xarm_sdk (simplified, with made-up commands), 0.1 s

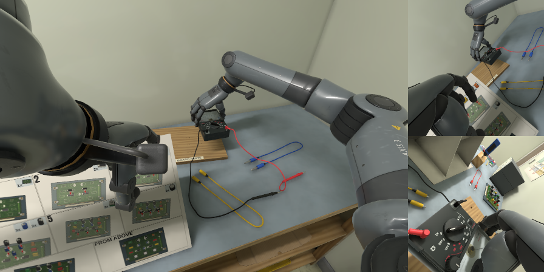R 675 -226 135, 23 -2 -97, 0 100 -2, 91, tips 21 -11 122, 28 97 125, 6 96 125, -17 95 122. L 335 12 283, 0 0 -100, -94 34 1, 29, tips 17 -15 108, 27 -77 109, 6 -44 75, -13 -40 67. Base. Head -18 39. Camera 132 -27 518, 74 -25 -63, -32 -95 0
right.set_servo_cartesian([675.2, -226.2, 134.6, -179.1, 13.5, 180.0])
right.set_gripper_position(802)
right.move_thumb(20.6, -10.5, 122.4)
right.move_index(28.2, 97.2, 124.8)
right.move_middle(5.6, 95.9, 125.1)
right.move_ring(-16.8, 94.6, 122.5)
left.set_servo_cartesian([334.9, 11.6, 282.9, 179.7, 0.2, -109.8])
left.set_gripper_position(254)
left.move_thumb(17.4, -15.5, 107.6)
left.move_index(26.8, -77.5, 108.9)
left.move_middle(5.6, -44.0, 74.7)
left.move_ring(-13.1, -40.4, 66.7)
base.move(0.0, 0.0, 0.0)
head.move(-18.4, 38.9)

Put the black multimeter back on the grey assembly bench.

right.set_servo_cartesian([668.7, -264.1, 137.8, -179.0, 13.2, 179.9])
right.set_gripper_position(670)
right.move_thumb(19.4, 27.9, 125.5)
right.move_index(27.2, 83.3, 126.6)
right.move_middle(5.6, 81.3, 123.8)
right.move_ring(-15.0, 79.4, 123.0)
left.set_servo_cartesian([334.6, 11.5, 282.7, 179.7, 0.2, -109.8])
left.set_gripper_position(255)
left.move_thumb(17.4, -15.3, 107.5)
left.move_index(26.8, -77.4, 108.9)
left.move_middle(5.6, -44.0, 74.8)
left.move_ring(-13.2, -40.6, 66.8)
